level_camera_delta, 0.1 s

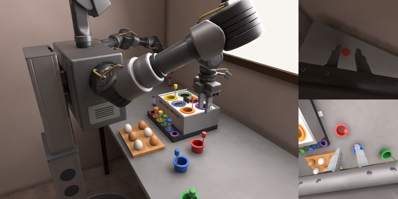R 215 414 782, 0 100 0, 43 0 -90, 33. L 152 536 1627, 42 85 32, 59 0 -80, 36. Base. Camera 1459, -1 43 90, 100 2 0

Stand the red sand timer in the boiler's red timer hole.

R500500500500500500500 L500499499500500500500 B500500500
